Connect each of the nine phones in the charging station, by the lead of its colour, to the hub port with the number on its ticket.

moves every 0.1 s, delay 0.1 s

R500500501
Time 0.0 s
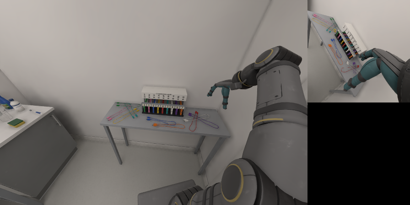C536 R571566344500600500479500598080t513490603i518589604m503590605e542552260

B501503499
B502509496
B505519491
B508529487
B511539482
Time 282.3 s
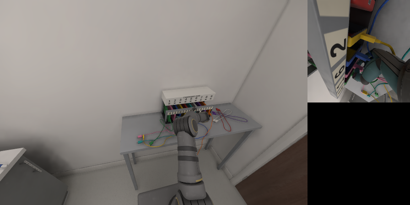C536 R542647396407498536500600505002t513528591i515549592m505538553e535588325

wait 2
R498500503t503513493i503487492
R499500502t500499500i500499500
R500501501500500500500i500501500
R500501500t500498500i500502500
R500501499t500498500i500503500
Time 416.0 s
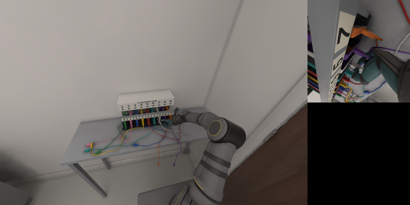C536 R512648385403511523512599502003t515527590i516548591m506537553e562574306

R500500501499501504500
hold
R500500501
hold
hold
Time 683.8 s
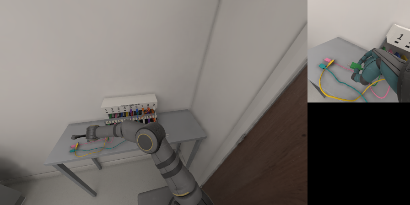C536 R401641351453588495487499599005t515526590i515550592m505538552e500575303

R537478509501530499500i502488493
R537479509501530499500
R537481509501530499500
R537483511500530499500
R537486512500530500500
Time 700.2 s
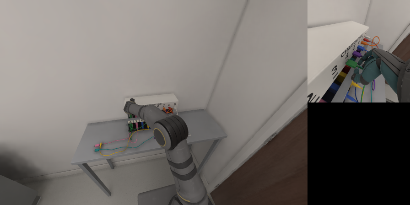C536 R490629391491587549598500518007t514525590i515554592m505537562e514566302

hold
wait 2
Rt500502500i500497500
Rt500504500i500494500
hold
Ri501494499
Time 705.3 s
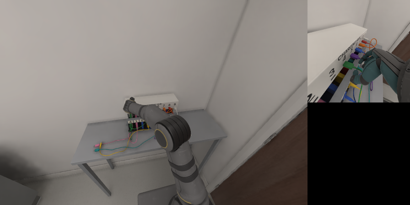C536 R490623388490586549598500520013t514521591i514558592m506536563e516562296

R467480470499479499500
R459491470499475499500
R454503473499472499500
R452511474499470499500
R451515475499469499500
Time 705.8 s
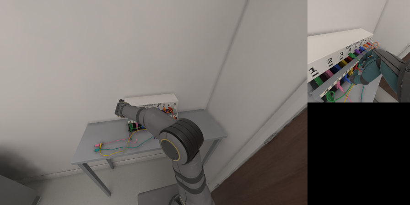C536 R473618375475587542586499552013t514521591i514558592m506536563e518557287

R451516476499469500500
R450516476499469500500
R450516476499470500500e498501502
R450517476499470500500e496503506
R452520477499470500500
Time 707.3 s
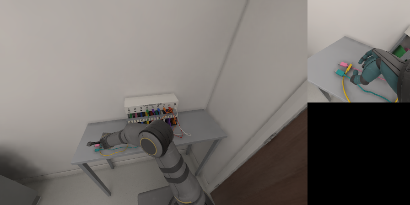C536 R415655346452588491482500598013t514521591i514558592m506536563e502570299

hold
R501499500500500500500
hold
hold
R501499501
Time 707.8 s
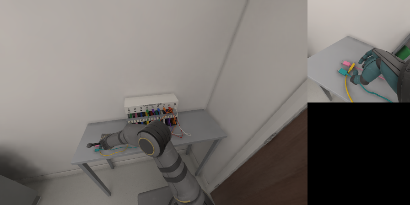C536 R414656346452587491481500598013t514521591i514558592m506536563e502570299

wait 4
R496502498496501499500
R490505496491501497500
R483509493486502495500
R479511492482502494500
R477512490480503494500
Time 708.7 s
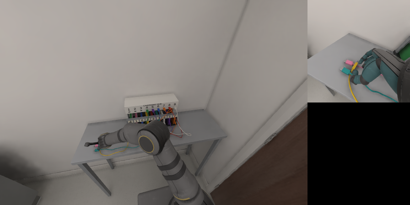C536 R410658344456588482483511598013t514521591i514558592m506536563e501576305

R478513490480503494500
R483514491484502495500
R488514493488501496500
R493514496
R496513499
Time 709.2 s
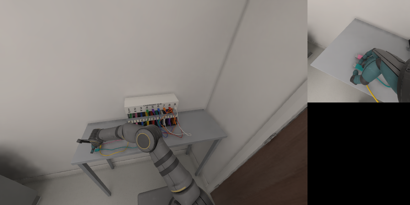C536 R402664340462584462488537592013t514521591i514558592m506536563e496590311

R499510503
R500507505502500501500
R500504507506500501500
R500505507511500502500
R501506506516500502500e493490487
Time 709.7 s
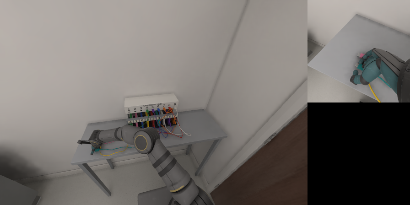C536 R401668341462585464488534593013t514521591i514557591m506536563e494591311

R502507504520501502500e489486480
R503507502522501502500
R504505500521500503500
R508502500515500502500
R511500501508500501500
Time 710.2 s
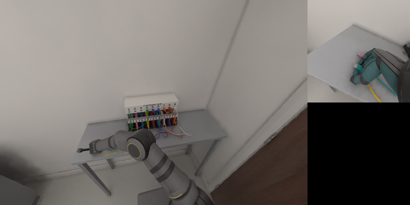C536 R402671343458590490487505599013t514521591i514557592m506536563e489584300

R512499502
R511500502
R508501501
hold
hold
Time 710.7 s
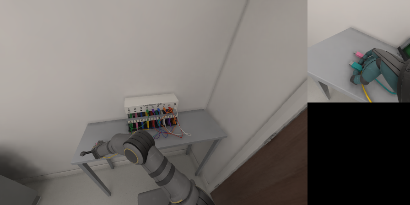C536 R406671344458591495488500599013t514521591i514557592m506536563e489582299

hold
Rm499500500
Rt501503500i501496500
R502500501t501504500i501495500
Rt501505500i501495500
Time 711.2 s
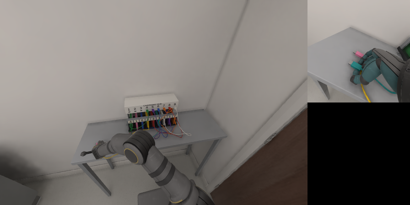C536 R406671344458591495488500599011t514522591i515556592m505536562e489582299

Ri500495500
Rt500502500i500495500
Rt500499500i500498500
R501498500t500501498i501496497m501501499
R501495500t500506496i501493495m501500497
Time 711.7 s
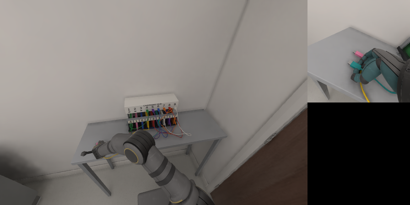C536 R406671344458591495488500599006t515525591i515551592m505536562e489582299

R502489500t500506497i501494497
R505483501t500504498i501496498m500500497
R507479501t500502499i500497499m500500497
R509478502
R508481502m500500497
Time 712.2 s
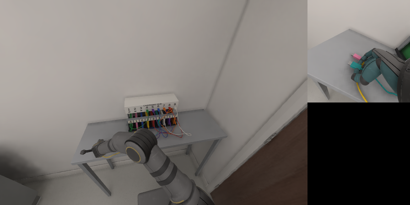C536 R408666344458591494488500599005t515526590i515550591m505536558e493577298

R505488501t500504499i501495498
R503494501
Rm500500498
hold
hold
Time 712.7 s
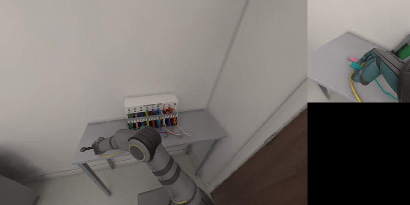C536 R409662345458591494488500599005t515526590i515550591m506536555e495575298

R505494502500502501500t501505499i501494498m500501498
R511488505500504501500t501506498
R521477509501508501500i501493497
R529469512501511500500
R536463515501515500500
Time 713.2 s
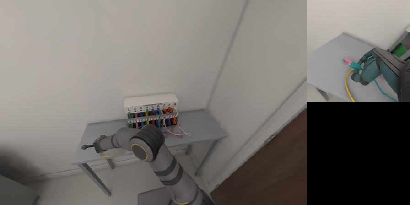C536 R415655347457590499496499600005t515526590i515550592m506537553e499571296

R540461516501518500500t501507497
R542464516501520500500t501509496i502491495
R543467515501522501500t501510496i502490495
R543471515501524501500t501512495i502489494
R543472515501525501500t501513494i502488493
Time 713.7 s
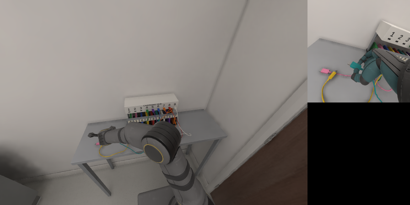C536 R432640354457590513526498597005t515526590i515550592m506537553e508561289

R543474515501526501500t501514493i503486492
R543474515501526501500
R543477515501526501500
R543480516501526501500
R542485516501526501500
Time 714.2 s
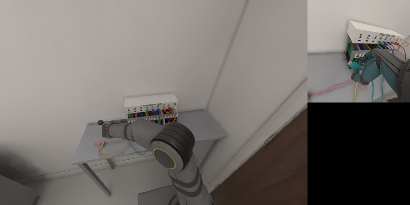C536 R451629361464588530561498579005t515526590i515550592m506537553e514558285

R542488517502527502500
R542492517502528502500t501512495i502488493
R542494518502528502500t501508497i502492495
R539496520501526502500t500506498i500493496
R535498523501524502500t501506498
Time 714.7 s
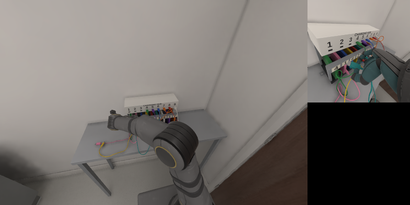C536 R470625369477587545588499548005t515526591i517550592m506537553e514558287

R528501528501520502500
R520505531501516501500
R513508533501511501500
R508509532501508501500t501507497
R506508527501506501500t501508496i502492495
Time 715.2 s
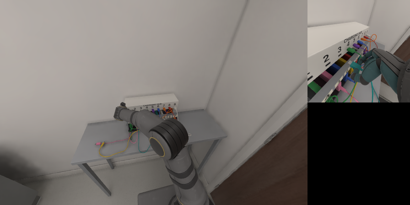C536 R479627382486586550597501526005t515526591i515549592m506537553e510563295

R504505519501504500500t501510496i502491495
R502503510t501511495i502490494
Rt501510496
R501500501t500507497i501494496
hold
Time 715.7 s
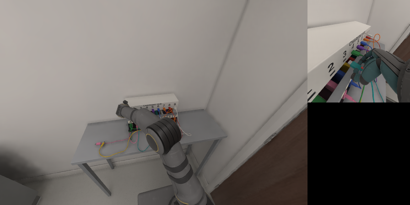C536 R480629387488585551598500522005t516526591i515549592m506537553e508566299

hold
hold
hold
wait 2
R501499502498500500500
R500499504496500499500
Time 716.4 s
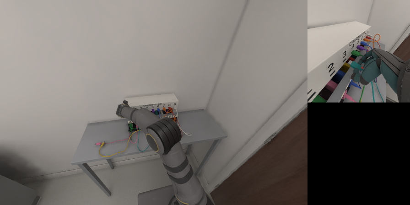C536 R480629387488585551597500522005t515526590i515550592m506537553e508566299

R500499506494499498500
R500500506493498497500
R500500506493498497500
R500499505494499497500
hold
